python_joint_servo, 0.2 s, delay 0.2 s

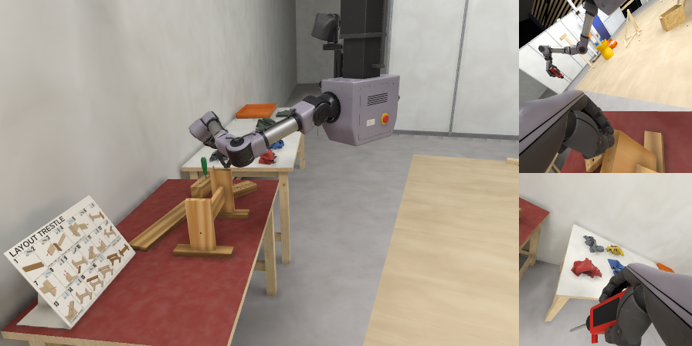R joints 51 19 81 27 -97 -14, 660 -379 332, 0 0 -100, 97 26 0, 31, tips -7 19 121, 22 61 123, 5 70 125, -13 77 122, -32 65 110. L joints 11 70 103 112 -93 -75, 403 438 265, 6 -6 -100, 5 100 -6, 0, tips 16 -40 123, 21 -53 125, 5 -53 125, -12 -43 55, -28 -40 51. Torso joints 488. Base. Camera -1007 1215 801, 78 -53 -34, -58 -81 -6
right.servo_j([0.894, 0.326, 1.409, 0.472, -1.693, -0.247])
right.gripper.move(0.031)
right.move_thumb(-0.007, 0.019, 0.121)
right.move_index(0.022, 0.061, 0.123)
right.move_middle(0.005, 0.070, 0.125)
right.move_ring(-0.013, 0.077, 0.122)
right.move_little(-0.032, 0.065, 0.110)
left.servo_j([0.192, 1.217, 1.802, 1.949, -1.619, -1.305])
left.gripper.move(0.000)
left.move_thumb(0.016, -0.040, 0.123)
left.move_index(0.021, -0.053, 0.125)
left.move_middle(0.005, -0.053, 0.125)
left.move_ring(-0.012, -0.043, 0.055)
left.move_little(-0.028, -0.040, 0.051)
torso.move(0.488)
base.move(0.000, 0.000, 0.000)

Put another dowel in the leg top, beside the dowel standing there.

right.servo_j([0.898, 0.326, 1.407, 0.470, -1.694, -0.249])
right.gripper.move(0.016)
right.move_thumb(0.011, 0.067, 0.105)
right.move_index(0.020, 0.039, 0.112)
right.move_middle(0.005, 0.053, 0.118)
right.move_ring(-0.010, 0.068, 0.120)
right.move_little(-0.026, 0.066, 0.110)
left.servo_j([0.202, 1.218, 1.804, 1.951, -1.625, -1.298])
left.move_thumb(0.016, -0.047, 0.121)
left.move_index(0.021, -0.051, 0.124)
left.move_middle(0.005, -0.051, 0.123)
